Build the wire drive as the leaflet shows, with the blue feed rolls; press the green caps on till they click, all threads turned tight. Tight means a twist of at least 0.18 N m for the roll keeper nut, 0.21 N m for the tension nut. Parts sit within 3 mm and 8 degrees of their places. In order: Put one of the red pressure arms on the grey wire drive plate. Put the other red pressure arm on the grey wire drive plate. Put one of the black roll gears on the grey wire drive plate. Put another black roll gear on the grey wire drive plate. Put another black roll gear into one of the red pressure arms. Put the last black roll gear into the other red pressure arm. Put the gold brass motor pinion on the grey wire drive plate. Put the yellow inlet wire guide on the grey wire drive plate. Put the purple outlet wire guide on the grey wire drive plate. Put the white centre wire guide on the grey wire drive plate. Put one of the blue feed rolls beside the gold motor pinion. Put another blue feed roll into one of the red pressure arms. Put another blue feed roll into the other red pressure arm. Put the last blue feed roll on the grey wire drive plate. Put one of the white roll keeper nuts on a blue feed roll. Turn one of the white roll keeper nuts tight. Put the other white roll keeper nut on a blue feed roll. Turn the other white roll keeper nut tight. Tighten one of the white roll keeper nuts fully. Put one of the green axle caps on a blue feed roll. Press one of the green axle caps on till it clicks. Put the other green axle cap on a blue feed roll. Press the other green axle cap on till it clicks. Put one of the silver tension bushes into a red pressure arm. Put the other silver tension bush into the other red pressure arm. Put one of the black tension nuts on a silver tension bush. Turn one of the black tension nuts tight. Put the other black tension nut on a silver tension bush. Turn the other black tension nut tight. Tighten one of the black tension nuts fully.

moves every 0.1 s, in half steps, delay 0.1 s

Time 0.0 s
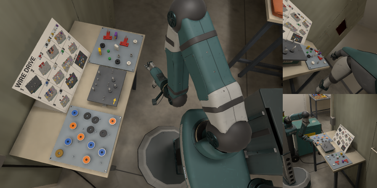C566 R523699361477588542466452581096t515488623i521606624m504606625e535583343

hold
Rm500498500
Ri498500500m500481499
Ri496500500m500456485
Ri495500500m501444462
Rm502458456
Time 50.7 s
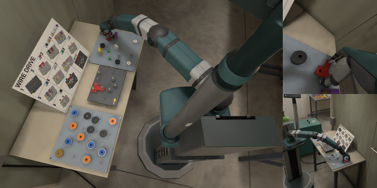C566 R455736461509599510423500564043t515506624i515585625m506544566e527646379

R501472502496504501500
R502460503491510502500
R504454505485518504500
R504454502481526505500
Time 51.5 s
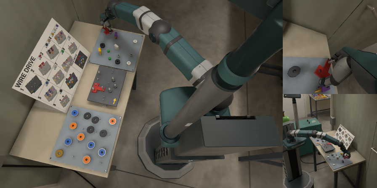C566 R456721460504599490440511579043t515506624i515585625m506544566e528640379

R506460485478530502500
R505462481478530502500
R505462478480530501500
R506462475480530501500
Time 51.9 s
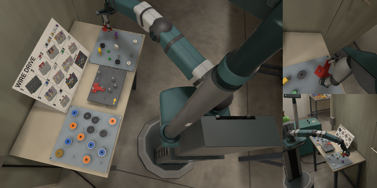C566 R457711455497596471462525589043t515506624i515585625m506544566e529637379

R504464473482530499500
R505466471482530499500
R505468465482530499500
R504466463482530496500
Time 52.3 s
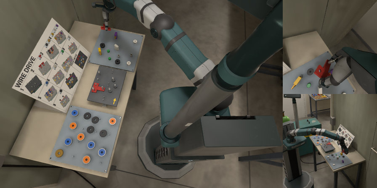C566 R458703449488591460484538591043t515506624i515585625m506544566e529631377

R503468462482530496500
R505470461483530495500
R505472458483532495500
R505472455484532492500
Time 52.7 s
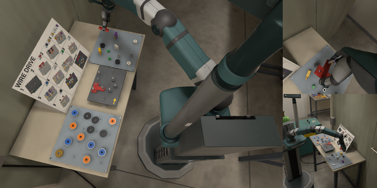C566 R458696440480586452506550587043t515506624i515585625m506544566e529623374

R504472451484530492500
R503474449485530491500
R503476446484532490500
R502476445486532488500
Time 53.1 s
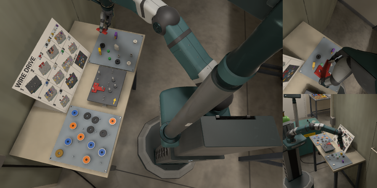C566 R459691430473582449526557578043t515506624i515585625m506544566e529615370

R501478443487530487500
R501480440489530486500
R501482438489530486500
R500484436490530485500
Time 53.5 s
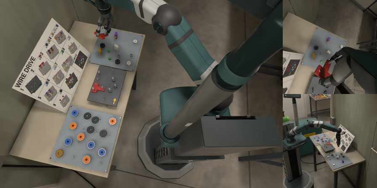C566 R459686416467579449552560560043t515506624i515585625m506544566e528609365

R499488434492530483500
R498492433494530482500
R498496433494530479500
R497502431495530478500
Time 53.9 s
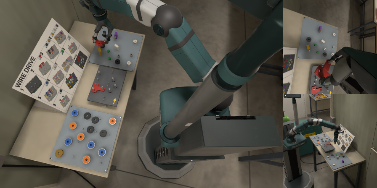C566 R458684401466581453572555542043t515506624i515585625m506544566e527604358

R495510433498528478500
R496518434500526477500
R497524441501526476500
R496530447501526476500
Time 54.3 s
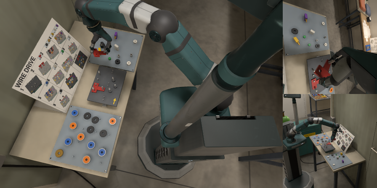C566 R458687386470586459588542524043t515506624i515585625m506544566e523604352

R497538454504526476500
R497542461507526477500
R497544467507526477500
R496546472510526477500
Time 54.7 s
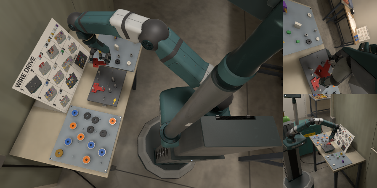C566 R457694377478592467596526509043t515506624i515585625m506544566e517610349

R497548480510526477500
R498548484510524477500
R496546488511524478500
R495542491511520481500
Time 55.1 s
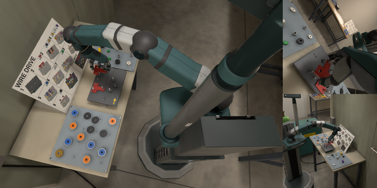C566 R456705373489597478599509490043t515506624i515585625m506544566e510622348

R499526496507512489500
hold
hold
hold
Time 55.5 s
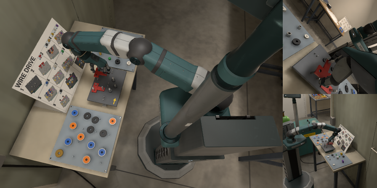C566 R456711372496599484598501481043t515506624i515585625m506544566e507630348

R499500496504504499500
R498502494506508498500
R499504496
R500506497502502499500
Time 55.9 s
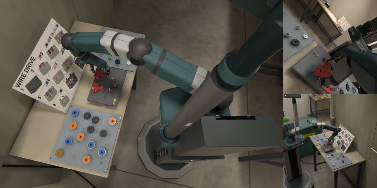C566 R456712371497599487597500478043t515506624i515585625m506544566e507630347

R500504500
R500502500
hold
hold
R503498500502502499500
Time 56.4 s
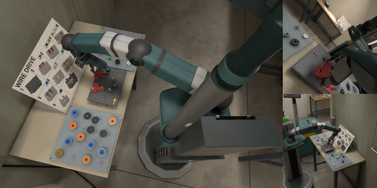C566 R456712371497599487597500477043t515506624i515585625m506544566e506631347

R503498500503504500500
hold
hold
hold
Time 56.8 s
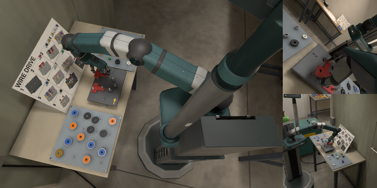C566 R456712371497599488597500475043t515506624i515585625m506544566e506630347

hold
R499500498
hold
hold
R500502500
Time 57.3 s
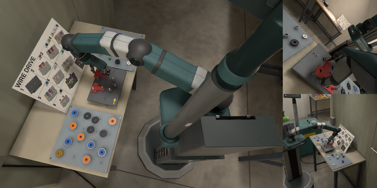C566 R456712371497599489597500475043t515506624i515585625m506544566e506631347

R502506499
R502506499
R500506500
hold
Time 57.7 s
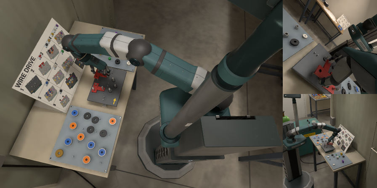C566 R456714371497599489597500475043t515506624i515585625m506544566e506631347

R501502502
hold
hold
hold
R500502500
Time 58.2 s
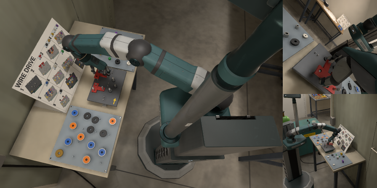C566 R456714371497599489597500475043t515506624i515585625m506544566e506632347

R500506500
R502510499
R502510499
R500510500
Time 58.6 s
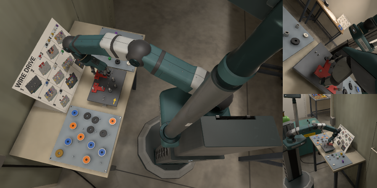C566 R456716371497599489597500475043t515506624i515585625m506544566e506632347

R500510500
R500510500
R502510499
R502510499
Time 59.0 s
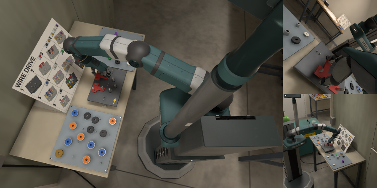C566 R456718371497599489597500475043t515506624i515585625m506544566e506634347

R500510500
R500510500
R500510500
R500510500
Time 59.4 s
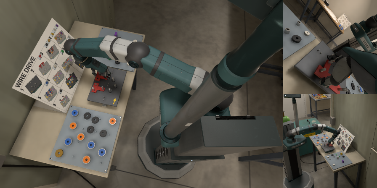C566 R456721371497599489597500475043t515506624i515585625m506544566e505635347

R500512500
R502512499
R502510499
R500506500
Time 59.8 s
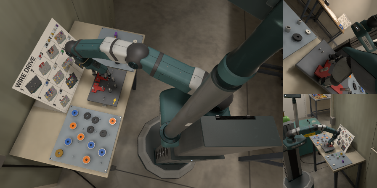C566 R456724371497599489597500475043t515506624i515585625m506544566e505637347

R500502500
hold
hold
R500502500t500504500i500497500
Rt499500500i499500500
Rt500498500i500502500
Rt500496500i500504500
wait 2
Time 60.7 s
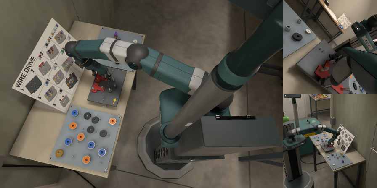C566 R456724371497599489597500475047t515504624i515587625m506544566e505638347

Rt501500500
Rt500501500i500502500
hold
Ri501502500
Ri501502500
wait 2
R500486500
R500470500
R500456500m500500503
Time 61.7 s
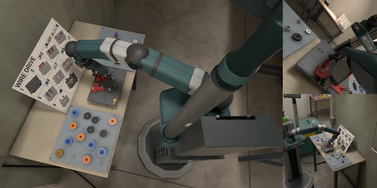C566 R456723371497599489597500475049t515503624i516590625m506544566e505637347

R502452499m500500505
R500452500i500499500m500500506
R500458500i499499500m500500505
R501474502
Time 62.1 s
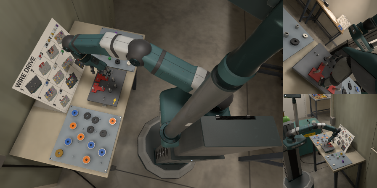C566 R456713371497599489597501475049t515503624i516591625m506543571e506631347

Rm500500502
R502500499
hold
hold
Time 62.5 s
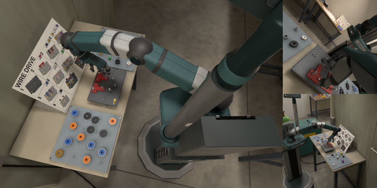C566 R456710371497599489597500475048t515503624i515590625m506543574e507629347

hold
Rt500499501i500503501
Rt500494501i500508501
Rt500488500i500512500
Rt500487498i501512498
Rt500491498
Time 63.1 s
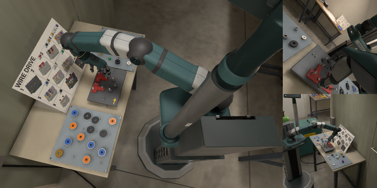C566 R456710371497599489597500475059t515497625i515598626m506543574e507629347

hold
hold
Rt500499500
R500498500t500510501i499490501
R498492494496490508500t500516500i499483499
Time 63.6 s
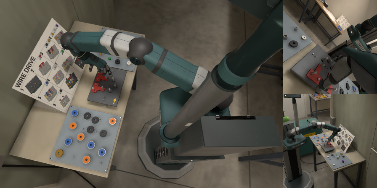C566 R456710371497599489597500475071t515488623i516605624m506543574e507629347

R497486490490478516500i499484497
R498486484488472520500t500510494i500486487
R495490481488470520500t500511488i501489484
R494494479489470519500t501511484i501497492
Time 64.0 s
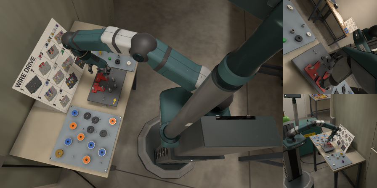C566 R455707368488597480599511492042t515506621i515582617m506543574e509621345

R494496479491470517500t500505491i501498494
R495496481491470517500t500502496i500500499
R495496481491470517500t499503501i500495499m500500499
R495498481492470516500t500502498i500499499m500500501
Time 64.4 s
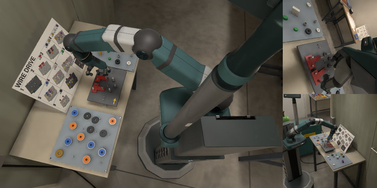C566 R453707363481593469596524513032t516514609i516579609m506543574e512613342

R495498481492470516500t500503500i501496499m500500499
R494500479494468518500t500507499i501493497m500500497
R494500479494468518500t501499498i500501499m500501500
R495500481494468515500m500500501
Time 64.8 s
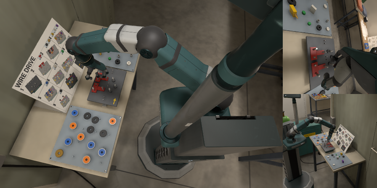C566 R452706358477588459586538534023t515520609i517573607m506543572e514608339

R495500481494468515500m500500502
R495500481497470515500t500498500
R495502481497468515500
R494502479497468515500
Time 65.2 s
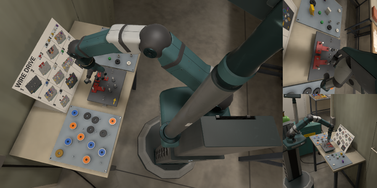C566 R451707353479584450571548551029t516516607i516577607m506544574e516603337

R494502479498468514500
R495502481498468514500
R495502481498466514500
R495504481500466513500
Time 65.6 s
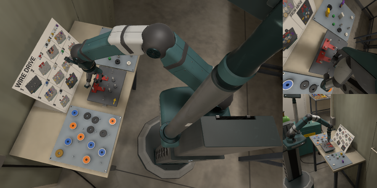C566 R449707348483581444550556566030t516516607i516577607m506544574e518600335

R494504482500468513500
R494504482500468513500
R494504482500466513500
R495504481502466512500
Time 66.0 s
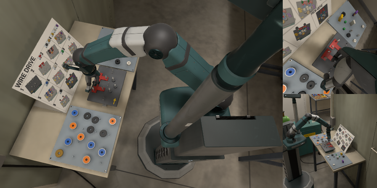C566 R448708344491580440526560576030t516516607i516577607m506544574e519598333

R494504479503468513500
R494504479503468513500
R495504481503466513500
R495506481504466512500
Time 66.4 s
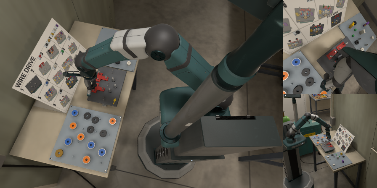C566 R447709340498580440503560580030t516516607i516577607m506544574e520596330

R495506481504466512500
R495506481504468512500
R494506482506468511500
R494506482506466511500
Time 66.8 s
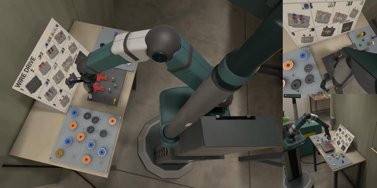C566 R446710336506582443476556579030t516516607i516577607m506544574e520595328

R495506481506468511500
R498504488503482508500
hold
R500500500
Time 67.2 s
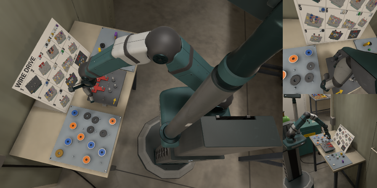C566 R445712333511585449456551574030t516516607i516577607m506544574e521595327

R500500500500500500500
hold
R499500498500498500500
R497502492504486505500
R496506485507472509500
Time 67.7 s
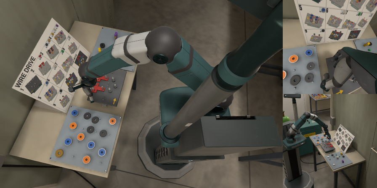C566 R445712332512585449456551574030t516516607i516578607m506544574e520595327

R495508481509468511500
R495510481509468511500
R495510481509468511500
R496510482512468511500
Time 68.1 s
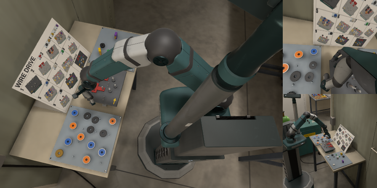C566 R444714329516589457436543564030t516516607i516578607m506544574e520595325

R496510482512468511500
R495510481512468511500
R496512482512468511500
R496514482513468510500
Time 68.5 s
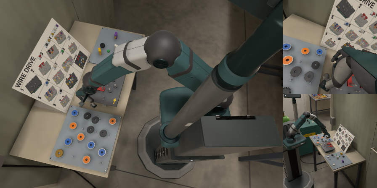C566 R443716326518593469419531549030t516516607i516578607m506544574e520595323

R495514484513468510500
R496514485514470512500
R498516484514470512500
R499516486514470512500
